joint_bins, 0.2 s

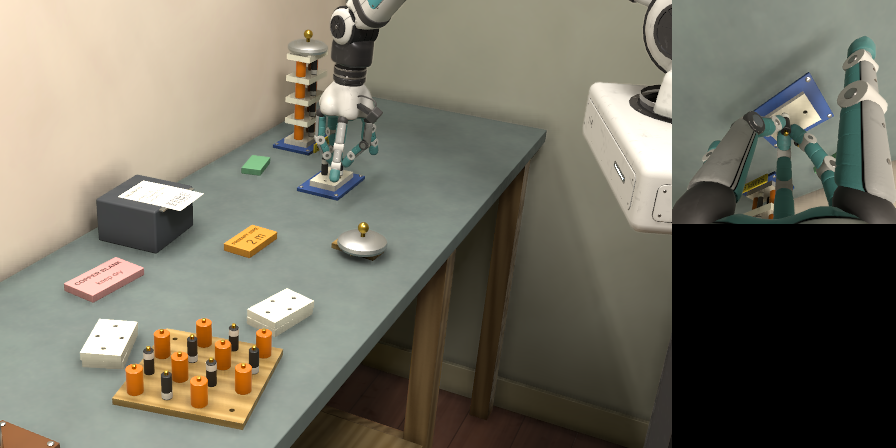R joints 47 64 70 3 45 -28, 518 -472 57, 4 2 -100, 93 -35 3, 6, tips 0 -10 146, 100 -33 140, 7 10 147, -6 8 146, -89 -29 145. Torso joints 778. Camera 437 1116 673, 5 -90 -43, -100 -8 5

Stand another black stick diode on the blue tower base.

128 129 128 128 127 128 24 128 128 128 128 128 128 128 128 128 128 128 128 128 128 128 128
